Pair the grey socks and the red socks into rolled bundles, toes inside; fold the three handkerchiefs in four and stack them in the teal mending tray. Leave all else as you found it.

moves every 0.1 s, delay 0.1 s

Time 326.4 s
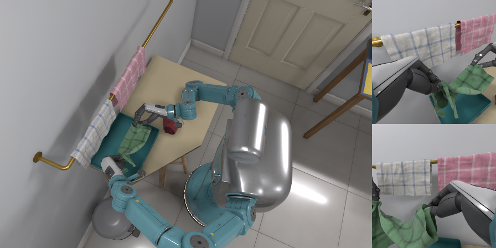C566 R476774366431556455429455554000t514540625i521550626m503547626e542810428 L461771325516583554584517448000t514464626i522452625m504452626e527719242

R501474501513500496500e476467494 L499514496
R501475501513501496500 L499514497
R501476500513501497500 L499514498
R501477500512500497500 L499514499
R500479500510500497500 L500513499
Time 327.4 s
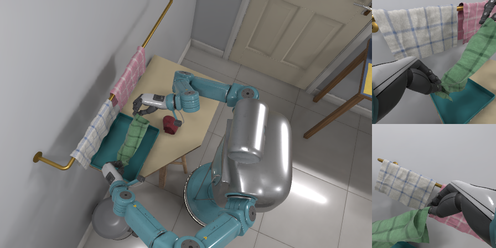C566 R476753367438577482423446535000t514541625i521550626m503547626e525780421 L460784323516583554584517448000t514464626i522452625m504452626e523726239

hold
L500500500
hold
hold
hold
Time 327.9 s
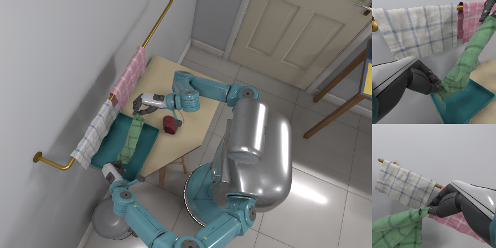C566 R476753367438577482423446535000t514541625i521550626m503547626e524779421 L460784323516583554584517448000t514464626i522452625m504452626e523726239

hold
hold
hold
hold
hold
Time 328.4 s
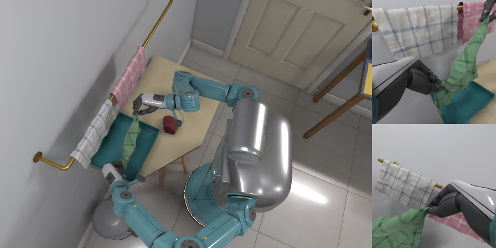C566 R476753367438577482423446535000t514541625i521551626m503547626e524779421 L460784323516583554584517448000t514464626i522452625m504452626e523726239

hold
hold
hold
hold
hold
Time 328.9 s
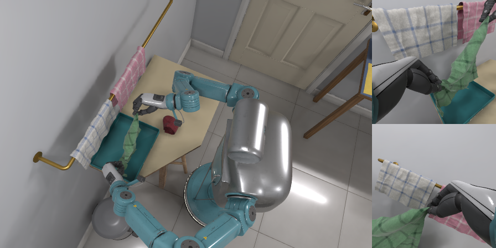C566 R476753367438577482423446535000t514541625i521551626m503547626e524779421 L460784323516583554584517448000t514464626i522452625m504452626e523726239

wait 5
Lt501492498i499503499m500501499
Lt501500498i499493501m499492500
Lt501511499i500481502m499483501
Lt501517499i500477501m500472502
Li500480500m500480500
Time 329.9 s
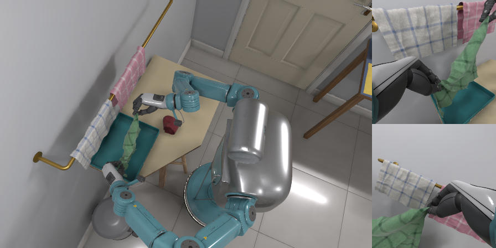C566 R476753367438577482423446535000t514541625i521551626m503547626e524779421 L460784323516583554584517448004t515465624i521447627m504445626e523726239

Li499487499
Li499494499
Li500498499
hold
hold
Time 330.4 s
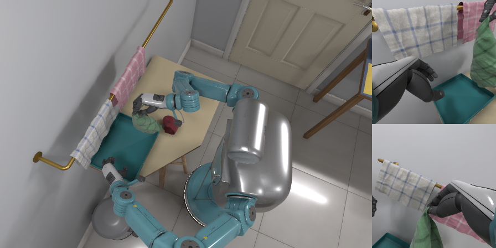C566 R476753367438577482423446535000t514541625i521551626m503547626e524779421 L460784323516583554584517448040t515480624i521426626m504426626e523726239

hold
hold
hold
hold
L499501500501499500500
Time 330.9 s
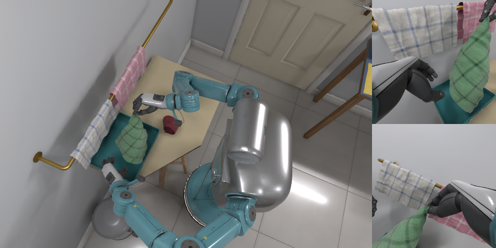C566 R476753367438577482423446535000t514541625i521551626m503547626e524779421 L460784323516583554584517448040t515481624i521426625m504426626e523726239

L498505498503499498500
L498508496505500496500
L497511495506500495500
L497512495507499495500
L497513495508499494500
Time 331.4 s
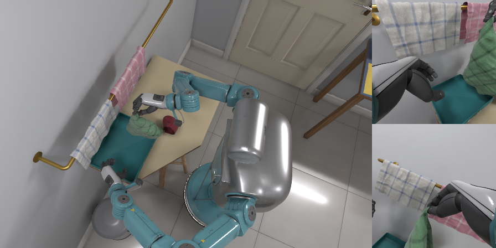C566 R476753367438577482423446535000t514541625i521551626m503547626e524779421 L459787322519579559585516450040t515481624i521426625m504426626e521731236

L497514495509499494500
L497515496509499493500
L498516498509499493500
L498516500510499493500
L499517501511499492500
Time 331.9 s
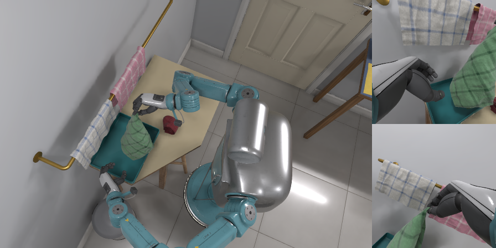C566 R476753367438577482423446535000t514541625i521551626m503547626e524779421 L458794320527566570588513454040t515481624i521426625m504426626e518744232

L499517501511499492500
L499517503510499492500
L500517505510498492500
L501517507510499492500
L502516507510499493500
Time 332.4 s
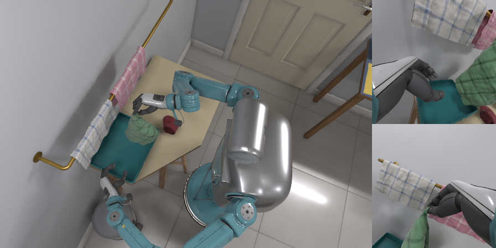C566 R476753367438577482423446535000t514541625i521551626m503547626e524779421 L458802322534548581590508458040t515481624i521426625m504426626e515758230

L502515509510499493500
L503515510509499493500
L503514510508499494500
L502513510508499494500
L503511509508499495500
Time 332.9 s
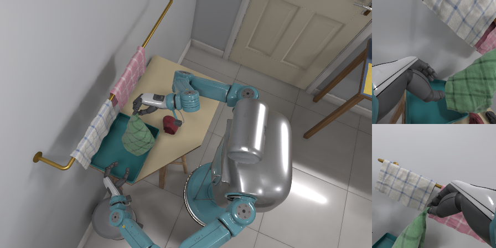C566 R476753367438577482423446535000t514541625i521551626m503547626e524779421 L459810327537529588592503460040t515481624i521426625m504426626e513771232

L503510509506499496500
L502508507504499496500
hold
hold
hold
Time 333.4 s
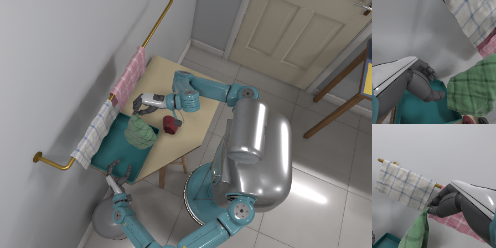C566 R476753367438577482423446535000t514541625i521551626m503547626e524779421 L460814331538518591592500461040t515481624i521426625m504426626e513778235

hold
hold
L500500500501500500500
hold
L500500500500500500500
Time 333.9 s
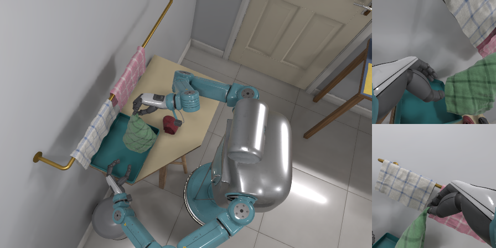C566 R476753367438577482423446535000t514541625i521551626m503547626e524779421 L460813331538517591592500461040t515481624i521426625m504426626e513778234

hold
hold
hold
hold
hold
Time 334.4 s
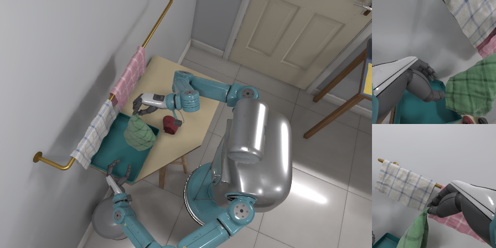C566 R476753367438577482423446535000t514541625i521551626m503547626e524779421 L460813331538517591592500461040t515481624i521426625m504426626e513778235

hold
hold
hold
hold
hold
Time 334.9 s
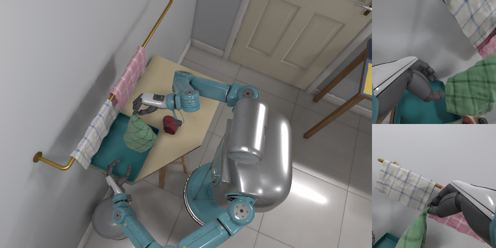C566 R476753367438577482423446535000t514541625i521551626m503547626e524779421 L460813331538517591592500461040t515481624i521426625m504426626e513778234

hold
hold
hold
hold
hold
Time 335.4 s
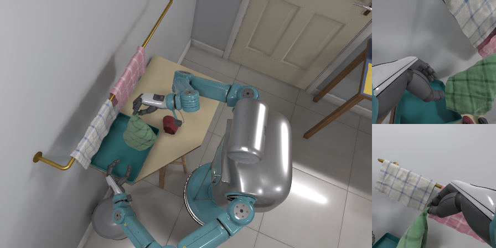C566 R476753367438577482423446535000t514541625i521551626m503547626e524779421 L460813331538517591592500461040t515481624i521426625m504426626e513778234

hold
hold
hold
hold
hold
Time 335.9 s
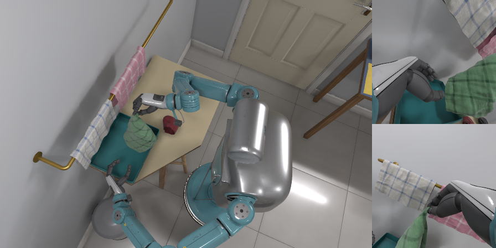C566 R476753367438577482423446535000t514541625i521551626m503547626e524779421 L460813331538517591592500461040t515481624i521426625m504426626e513778234

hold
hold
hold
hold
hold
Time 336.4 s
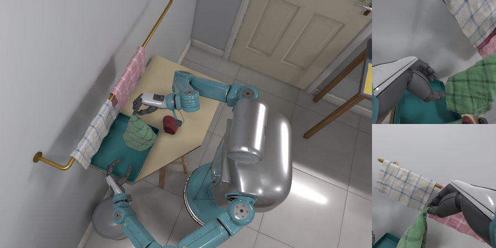C566 R476753367438577482423446535000t514541625i521551626m503547626e524779421 L460813331538517591592500461040t515481624i521426625m504426626e513778234

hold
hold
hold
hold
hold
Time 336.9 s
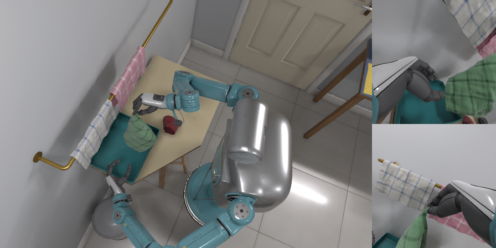C566 R476753367438577482423446535000t514541625i521551626m503547626e524779421 L460813331538517591592500461040t515481624i521426625m504426626e513778234

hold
R500499499499503500500 L504500499500498500500t500499500i500501500m500501500
R500499498498506499500e497491496 L509499497500497500500t500495499i500503499m500503499
R499500497498508499500e499476505 L512498495501495500500t500498500i500502500
R499500498497509499500e502461515 L513498495501495500500t500497500i500502500
R499500499496510498500e504452516 L515499495500494500500t501494500i500504500m500502500
